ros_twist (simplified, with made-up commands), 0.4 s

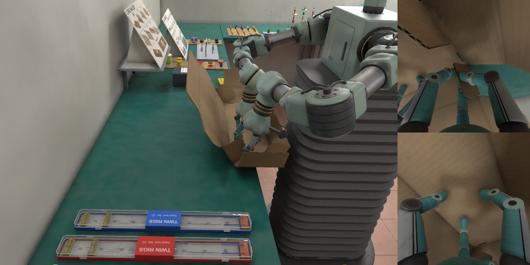R 391 29 816, 0 0 -100, -50 87 0, 69, tips 0 -43 146, 39 19 145, -35 21 145. L 422 203 860, 26 -2 -97, 0 100 -2, 7, tips 0 -1 137, 8 -14 147, -13 -12 146. Base. Camera 582 1081 1436, -1 -86 -50, -100 -1 2

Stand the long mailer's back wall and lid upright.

right_twist: {linear: {x: 0.000, y: 0.000, z: 0.000}, angular: {x: 0.00, y: 0.00, z: 0.00}}
right_gripper: {position: 0.077}
right_thumb: {thumb_x: 0.000, thumb_y: 0.000, thumb_z: 0.000}
right_index: {index_x: 0.000, index_y: 0.000, index_z: 0.000}
right_middle: {middle_x: -0.004, middle_y: -0.001, middle_z: 0.001}
left_twist: {linear: {x: -0.033, y: 0.000, z: -0.045}, angular: {x: 0.00, y: 0.01, z: 0.01}}
left_gripper: {position: 0.005}
left_thumb: {thumb_x: 0.000, thumb_y: 0.000, thumb_z: 0.000}
left_index: {index_x: -0.008, index_y: -0.005, index_z: 0.004}
left_middle: {middle_x: 0.000, middle_y: 0.000, middle_z: 0.000}
cmd_vel: {linear: {x: 0.000, y: 0.000}, angular: {z: 0.000}}
